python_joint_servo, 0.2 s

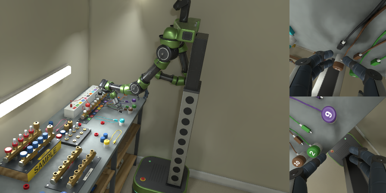R joints -10 -32 132 27 -70 137, 301 -137 101, 0 0 -100, -64 -77 0, 50, tips 0 -34 145, 12 33 147, -12 33 147. L joints -19 27 55 40 -99 133, 445 8 51, -65 15 -74, 6 -97 -25, 20, tips 0 19 145, 12 -18 147, -12 -18 146. Torso joints 697. Base. Camera -162 2007 1119, 18 -89 -41, -96 -24 10
right.servo_j([-0.169, -0.560, 2.309, 0.463, -1.216, 2.386])
right.gripper.move(0.050)
right.move_thumb(0.000, -0.034, 0.145)
right.move_index(0.012, 0.033, 0.147)
right.move_middle(-0.012, 0.033, 0.147)
left.servo_j([-0.338, 0.467, 0.960, 0.692, -1.728, 2.319])
left.gripper.move(0.020)
left.move_thumb(0.000, 0.019, 0.145)
left.move_index(0.012, -0.018, 0.147)
left.move_middle(-0.012, -0.018, 0.146)
torso.move(0.697)
base.move(0.000, 0.000, 0.000)

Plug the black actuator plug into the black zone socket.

right.move_thumb(0.000, -0.033, 0.145)
left.servo_j([-0.338, 0.501, 0.829, 0.682, -1.657, 2.253])
left.gripper.move(0.021)
left.move_thumb(0.000, 0.020, 0.145)
left.move_middle(-0.012, -0.019, 0.146)
